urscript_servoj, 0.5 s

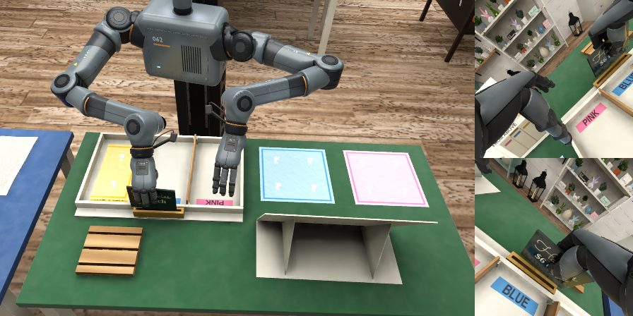R joints 64 31 -64 100 37 -76 63, 604 63 909, 2 0 -100, 96 29 2, 1, tips 17 36 124, 24 55 125, 6 54 124, -13 51 121. L joints 25 87 -23 136 58 -71 60, 518 261 975, 0 1 -100, -100 0 0, 96, tips 17 13 122, 29 -106 123, 6 -107 125, -18 -107 121. Torso joints 592. Base. Camera 1202 413 1825, -66 -11 -74, -21 98 4
servoj([1.1148, 0.5412, -1.1250, 1.7486, 0.6440, -1.3321, 1.1023]) # right
rq_move(251) # right
set_thumb([0.017, 0.036, 0.124]) # right
set_index([0.024, 0.055, 0.125]) # right
set_middle([0.006, 0.054, 0.124]) # right
set_ring([-0.013, 0.051, 0.121]) # right
servoj([0.4283, 1.5192, -0.4024, 2.3769, 1.0148, -1.2376, 1.0387]) # left
rq_move(0) # left
set_thumb([0.017, 0.013, 0.122]) # left
set_index([0.029, -0.106, 0.123]) # left
set_middle([0.006, -0.107, 0.125]) # left
set_ring([-0.018, -0.107, 0.121]) # left
set_torso([0.592])
set_base([0.000, 0.000, 0.0000])

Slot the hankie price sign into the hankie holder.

servoj([1.1038, 0.5318, -1.1320, 1.7702, 0.6349, -1.3516, 1.1213]) # right
rq_move(255) # right
set_thumb([0.019, 0.050, 0.119]) # right
set_index([0.023, 0.046, 0.122]) # right
set_middle([0.006, 0.053, 0.123]) # right
set_ring([-0.013, 0.049, 0.120]) # right
servoj([0.4284, 1.5186, -0.4032, 2.3770, 1.0138, -1.2377, 1.0390]) # left
set_base([0.000, 0.000, -0.0001])
